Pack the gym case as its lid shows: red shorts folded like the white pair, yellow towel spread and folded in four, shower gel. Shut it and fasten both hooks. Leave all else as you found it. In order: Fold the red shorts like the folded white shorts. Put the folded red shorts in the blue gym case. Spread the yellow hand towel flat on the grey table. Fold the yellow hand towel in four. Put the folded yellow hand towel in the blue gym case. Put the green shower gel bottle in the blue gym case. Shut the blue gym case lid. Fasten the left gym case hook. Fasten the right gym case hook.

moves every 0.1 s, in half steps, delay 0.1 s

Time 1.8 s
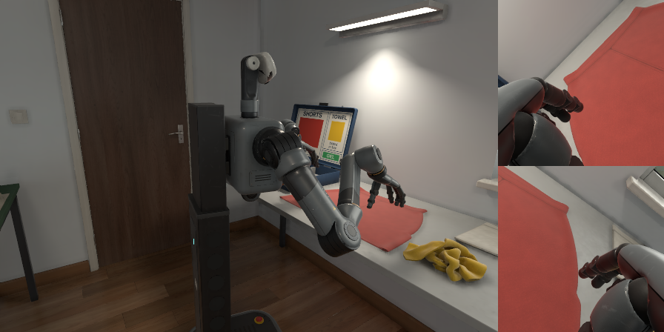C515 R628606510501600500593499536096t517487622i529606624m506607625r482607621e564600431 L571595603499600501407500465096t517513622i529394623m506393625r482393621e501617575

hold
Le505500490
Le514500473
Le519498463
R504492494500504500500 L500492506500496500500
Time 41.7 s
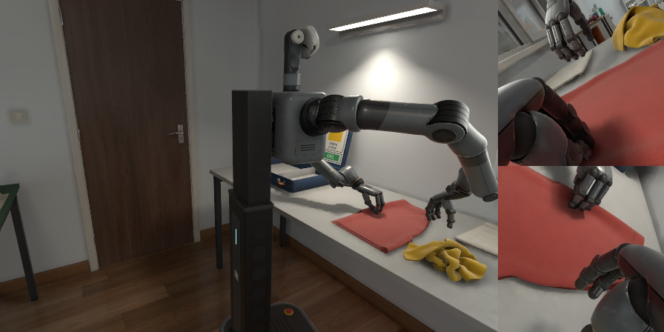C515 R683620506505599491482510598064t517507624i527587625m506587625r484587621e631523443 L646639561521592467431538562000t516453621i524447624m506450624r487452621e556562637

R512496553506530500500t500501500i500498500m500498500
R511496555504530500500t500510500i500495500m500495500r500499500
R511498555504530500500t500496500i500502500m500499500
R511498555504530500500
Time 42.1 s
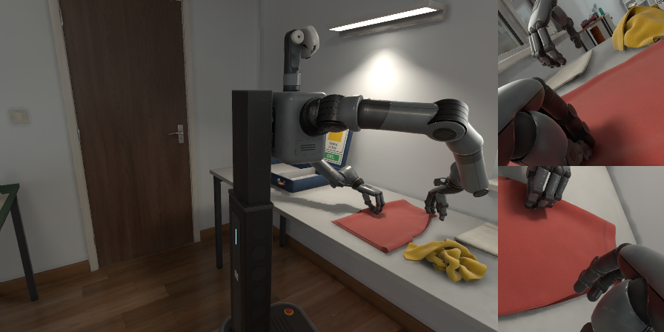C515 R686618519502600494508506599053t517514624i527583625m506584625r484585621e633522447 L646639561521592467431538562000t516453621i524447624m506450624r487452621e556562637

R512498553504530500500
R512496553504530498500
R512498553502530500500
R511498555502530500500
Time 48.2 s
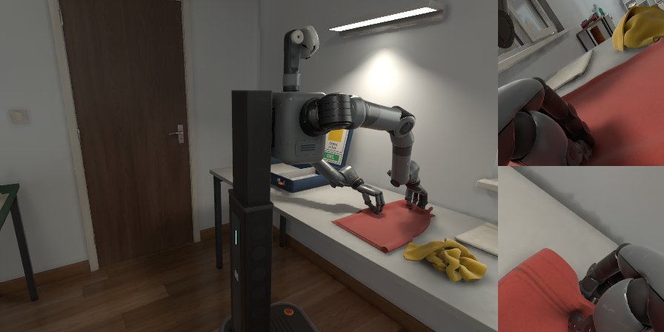C515 R696637576494600496590507544006t517541619i525561622m506566623r486566621e634530512 L646639561521592467431538562000t516453621i524447624m506450624r487452621e556562637

R496508498m500494499r500496500
R494508496t503518493i499486496m500494499r500496500
R492510495t503519492i499484495m500493498r500495499
R492510497t503520491
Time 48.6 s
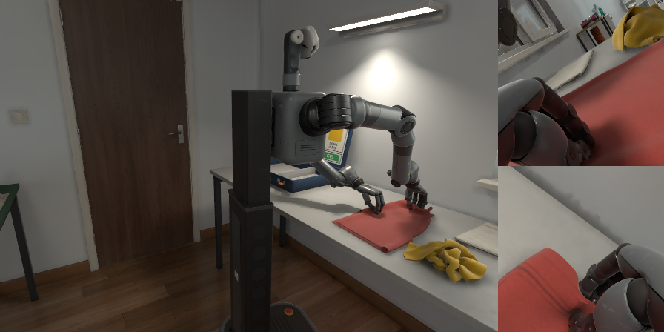C515 R695636576495600496590506544005t517542620i525561624m506564623r486563622e634529511 L646639561521592467431538562000t516453621i524447624m506450624r487452621e556562637

R492510497i499483494m500492498r500496499
R492510497r500497500
R492510497t503521491i499483494r500497500
R492510497t503521490i499482494m500492497
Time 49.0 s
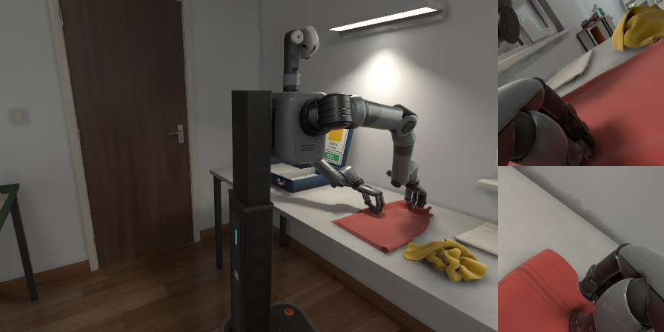C515 R695636575495600497590506544004t517541620i525561624m506562624r486560621e634529511 L646639561521592467431538562000t516453621i524447624m506450624r487452621e556562637

Rr500497500
Rt504522490
Ri498481493m500491497
Rr500497499
R496510498t504523489
hold
Rm500491496
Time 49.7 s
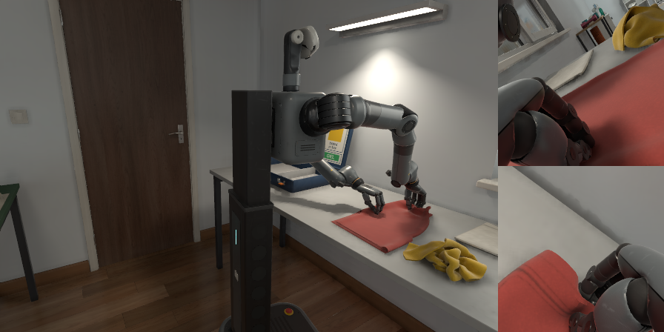C515 R694636575495600497590506544003t516541621i525560625m506561624r487557621e635528510 L646639561521592467431538562000t516453621i524447624m506450624r487452621e556562637

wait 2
R494490496t504524489i498481492 L495484508t504479489i499514493m500507496r500498500
R490468495500500500500r500498500e516472471 L491460513t502496497i500502498m500496500r499490501
R490452495502500498500r500498500e520466455 L491444515500498502500t501517502i501490500m500482503r499485500
R486446495502500498500i498480492r500498500e518466457 L485444517t500525503i501486501m500481501r498483500
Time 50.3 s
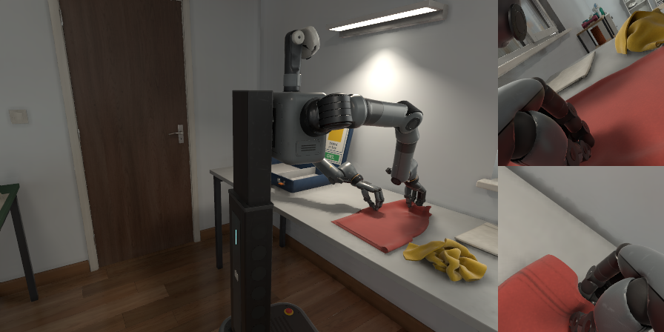C515 R693631575495600497590506544003t516542621i525560625m506561624r487556621e637524505 L644632564520592467430537561000t517454621i524444624m506446624r487444622e554557641

R483448493502500496500e516468457 L476456526502498502500t500522503i501487501m500485500r499489499
R481452490m500490496e512470455 L467472535502498504500i501491501m500493499r499491500
R481452490502500498500t504524488 L464476543502498504500
R479454490502500498500r500498499 L464478543502498504500m500499500
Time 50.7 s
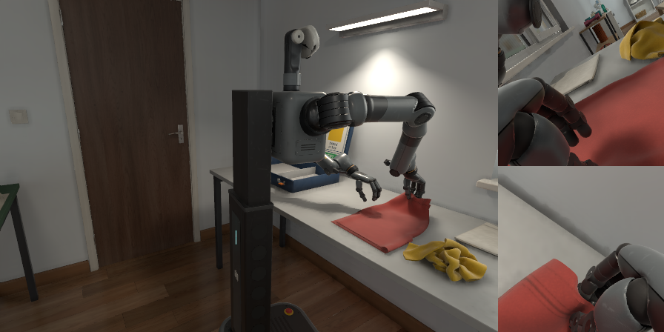C515 R690621573497600498590503544002t516542621i525560625m506561624r487556621e640518497 L639625570519593469429535560028t517476624i526431625m506431625r486432621e550551646

R477456488502498498500 L462478541502496504500r500499500
R477454488502498498500 L462476541502496502500
R473458484500500498500r500499500 L462478541504498502500
R469462483500500496500 L462480541504498504500
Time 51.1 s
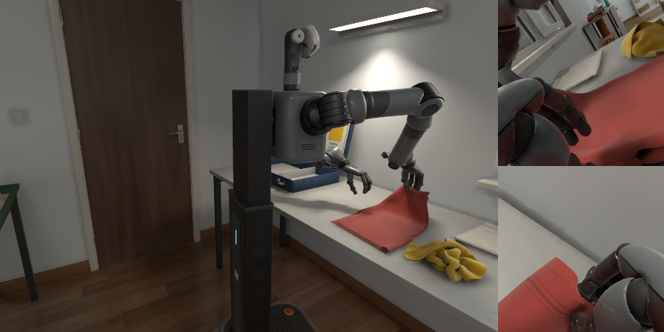C515 R684611570499600500590501544002t516542621i525560625m506561625r487555621e641511490 L631619580518594471426533559030t517476624i526430625m506430625r485430621e541542651

R467466481e496468472 L462478543502496504500
R468466479502500498500t505525488e494468471 L462478543502496504500
R466466479502500498500e494472471 L462478541
R466466479502500498500i498480492e495474469 L464476541502498502500
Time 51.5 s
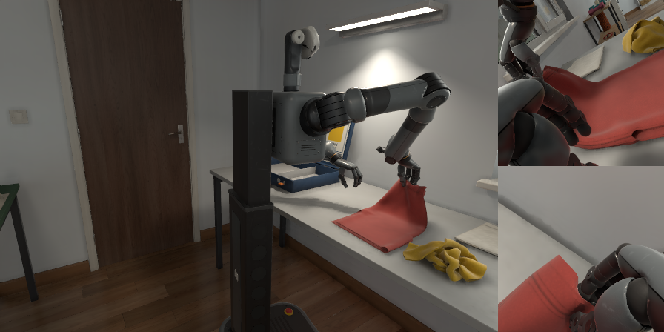C515 R678603566502600501590498544002t516542621i525560625m506561625r487555621e640504483 L622615589516595473424530558030t517476624i526430625m506430625r485430621e533531655

R466466479502500498500e493474469 L462478541504496504500
R467470481500500498500 L465480537504496504500
R481480488r500498500 L478488524
Rm500490496
